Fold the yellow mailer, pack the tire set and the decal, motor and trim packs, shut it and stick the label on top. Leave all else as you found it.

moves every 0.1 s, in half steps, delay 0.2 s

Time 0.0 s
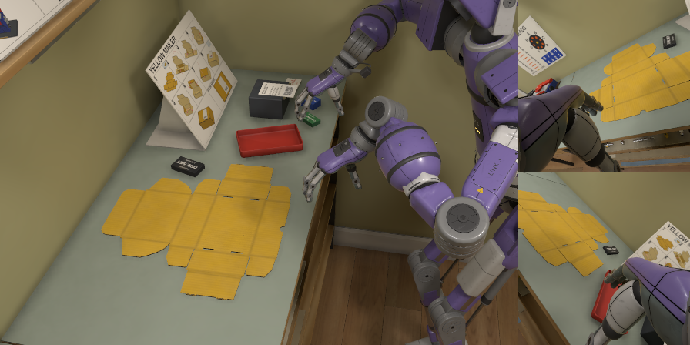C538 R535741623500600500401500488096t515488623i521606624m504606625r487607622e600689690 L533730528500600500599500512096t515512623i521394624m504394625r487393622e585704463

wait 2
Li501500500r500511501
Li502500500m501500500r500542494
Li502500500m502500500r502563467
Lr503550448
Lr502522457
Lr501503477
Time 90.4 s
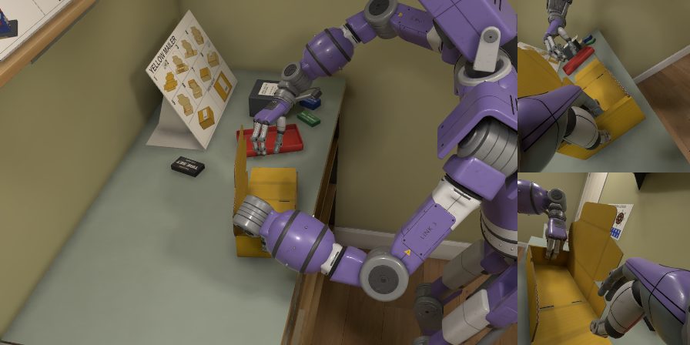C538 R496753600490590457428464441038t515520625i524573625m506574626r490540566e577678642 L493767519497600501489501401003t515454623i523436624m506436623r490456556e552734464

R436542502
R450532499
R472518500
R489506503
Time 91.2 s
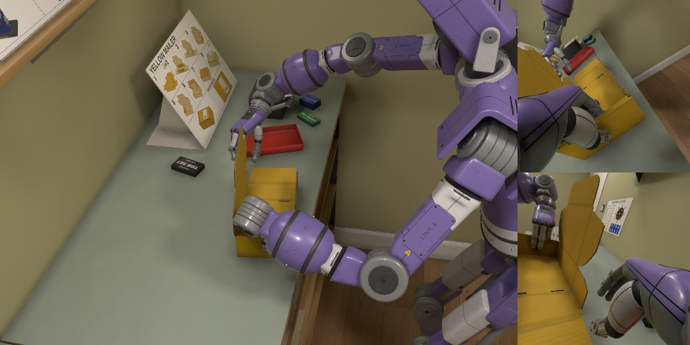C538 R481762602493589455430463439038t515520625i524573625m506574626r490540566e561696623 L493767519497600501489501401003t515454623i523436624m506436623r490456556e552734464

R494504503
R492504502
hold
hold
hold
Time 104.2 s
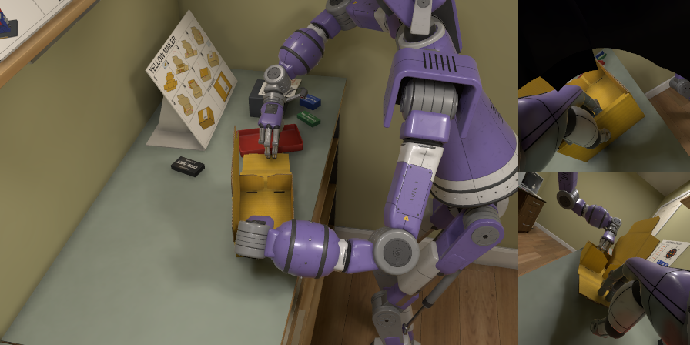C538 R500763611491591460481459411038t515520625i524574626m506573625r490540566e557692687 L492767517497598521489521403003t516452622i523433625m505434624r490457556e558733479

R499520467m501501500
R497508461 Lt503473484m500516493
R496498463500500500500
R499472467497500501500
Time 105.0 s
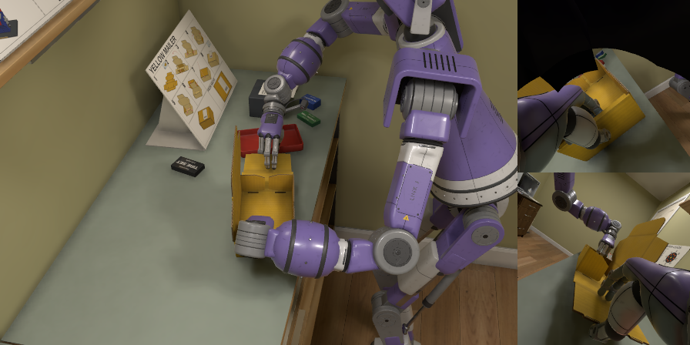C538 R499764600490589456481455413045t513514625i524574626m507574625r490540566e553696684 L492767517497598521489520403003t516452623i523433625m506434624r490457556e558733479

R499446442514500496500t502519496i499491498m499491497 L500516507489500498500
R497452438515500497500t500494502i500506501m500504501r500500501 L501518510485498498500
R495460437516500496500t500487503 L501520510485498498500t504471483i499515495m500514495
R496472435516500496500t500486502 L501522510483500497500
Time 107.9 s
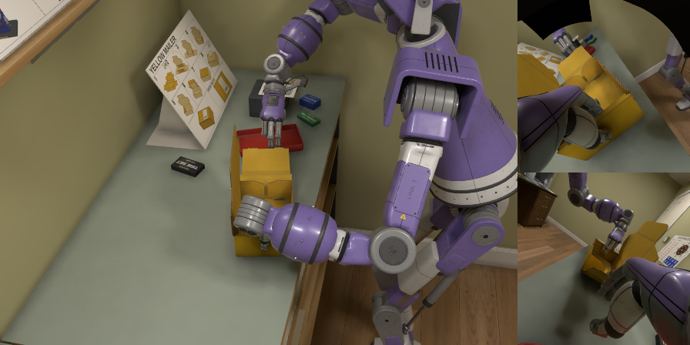C538 R502759617495595470484469406038t515521624i523573626m506573625r490540566e555680688 L492767519496600501489501401003t516453623i524434624m507435624r490457555e557732478

R490500473492502502500
R484498449485502503500
R475488439488502500500
R465474440
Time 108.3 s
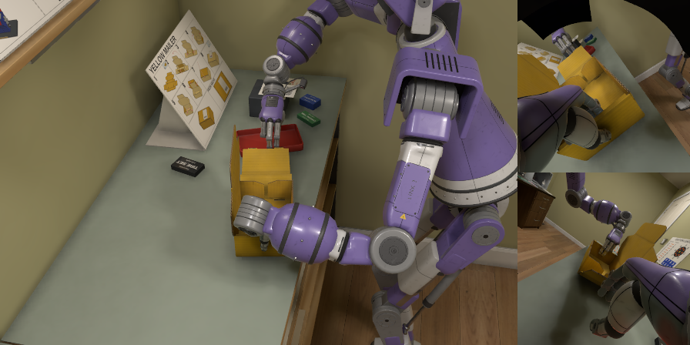C538 R501759613494594466483466408038t515521624i523573626m506573625r490540566e554681687 L492767519496600501489501401003t516453623i524434624m507435624r490457555e557732478

R469466438503500499500
R480464435507500500500
R490464434510500499500
R493466433511500497500m501500501
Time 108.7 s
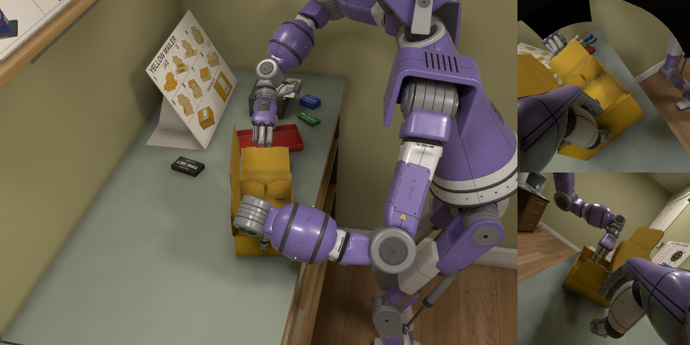C538 R495753600494593465483464408038t515521624i523573626m506573625r490540566e547681682 L492767519496600501489501401003t516453623i524434624m507435624r490457555e557732478

R496474428511500497500
R495484425512500500500
R495496430513500498500
R496506440515500497500m500501500
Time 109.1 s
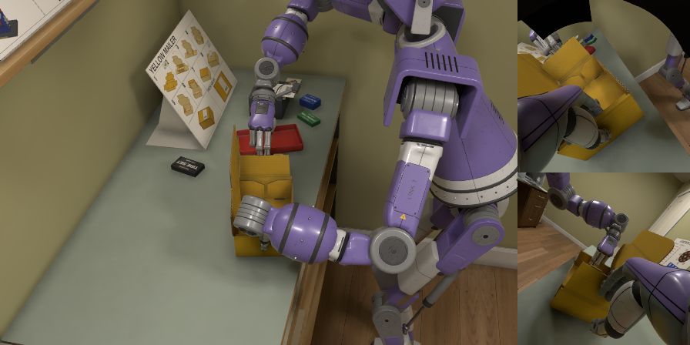C538 R494747586495596472482471406038t515521624i523573626m507573626r490540566e537670673 L492767519496600501489501401003t516453623i524434624m507435624r490457555e557732478

R497520450524498495500
R496532459528496496500m500503500
R496542467527490497500i501502500
R496548484523484497500
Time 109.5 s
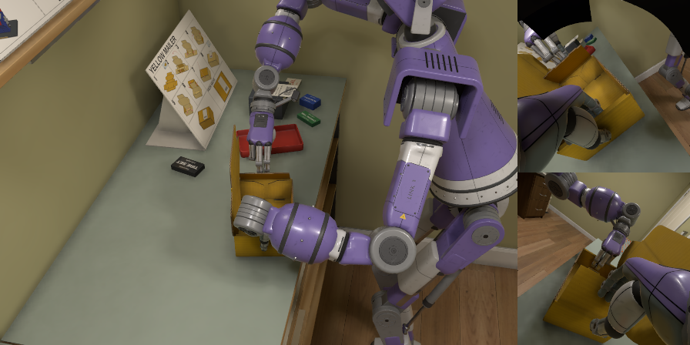C538 R494748576497598482482482403036t515521624i523571625m507572625r490540566e528661658 L492767519496600501489501401003t516453623i524434624m507435624r490457555e557732478

R496552495515480497500i501503500m499500500
R495550501507482500500i500501500
R496544507503488499500m500499500e494544503
R497540510502492501500i500499500e497544512
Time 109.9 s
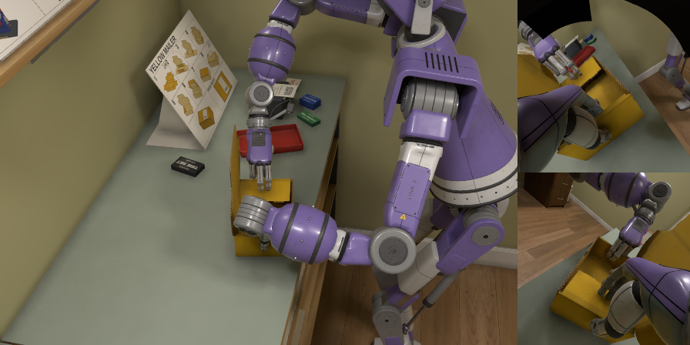C538 R494759572500600499494499400038t515521624i524574625m506574625r490540566e522660642 L492767519495600501489501401003t516453623i524434624m507435624r490456555e557732478

R498536511e500536512
R496528507e500526507
R496516502e500516504
hold
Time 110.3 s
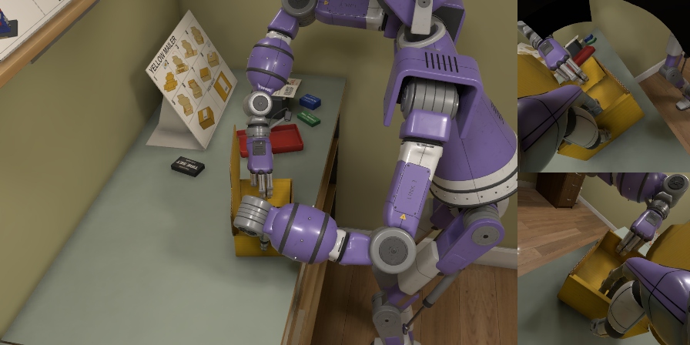C538 R494766574500600499499499400038t515521624i524574625m506574625r490540566e521668644 L492767519496600501489501401003t516453623i524434624m507435624r490456555e557732478

R498506503501500498500m500499501
Rr500500502
Ri499498500
Rt500503500i499500500m500499500
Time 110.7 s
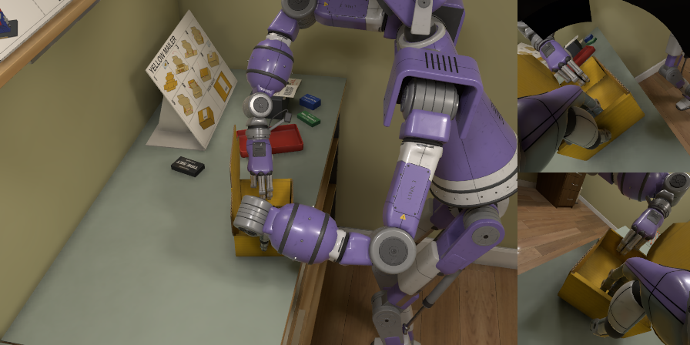C538 R494766574499600499499499400038t515521624i524574625m506574625r490541565e521670644 L492767519495600501489501401003t516453623i524434624m507435624r490456555e557732478

R498502503497500498500t500505500r500500501
R497496505494500499500i500501500
Rt500504500
R496498502t499504500
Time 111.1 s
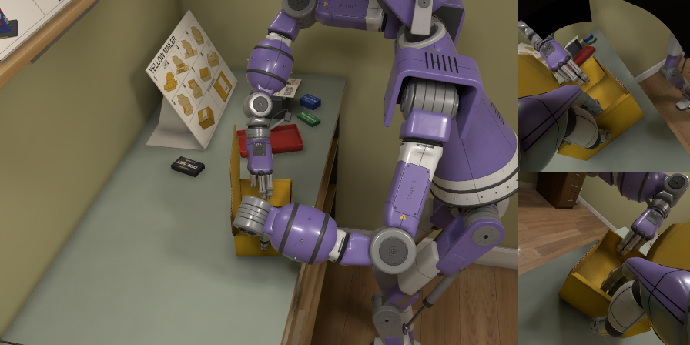C538 R494766574500600499499499400036t515523624i523574625m506574626r490541566e521670645 L492767519495600502489501401003t516453623i524434624m507435624r490456555e557732478

Rt499504500m500498499
Rt500504500
Rt500504500i501500500
Rm500498499
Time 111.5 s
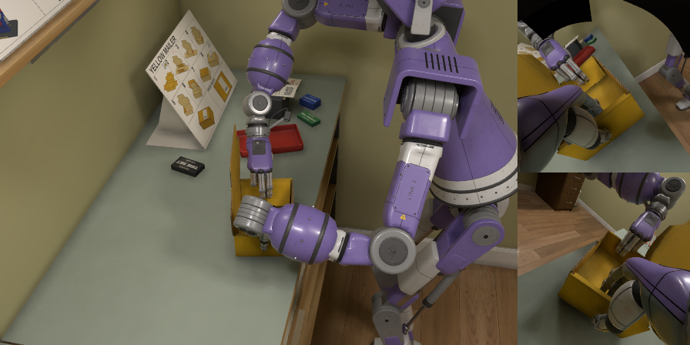C538 R494766574500600497499497400032t515528624i523576625m506575626r490541566e522671647 L492767519495600501489501401003t516453623i524434624m507435624r490456555e557732478

Rt500503500
Rt500503500m500499499
Rt500503500i499499500
R497502501497500501500t500503500
R497502501491500499500t500503500i500499500m500499500
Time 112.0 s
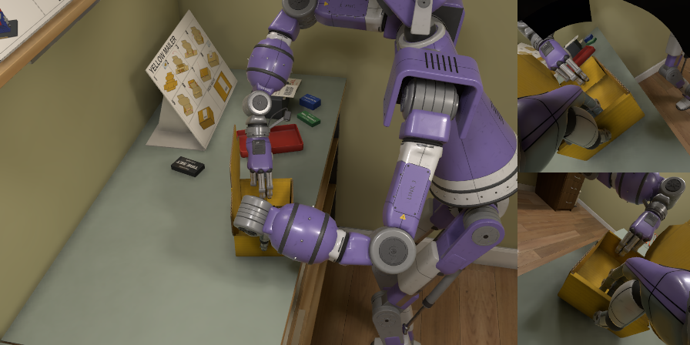C538 R494766575500600497499497400028t515533624i524577625m506576626r490541566e522671647 L492767519495600501489501401003t516453623i524434624m507435624r490456555e557732478

R498500503484500500500t500503500
R498500503479500500500t501506498i500496500m500496499
R498500503478500499500t502519492i499488498m499489497r500500497
R496500502478500499500t504530485i498482496m499482494
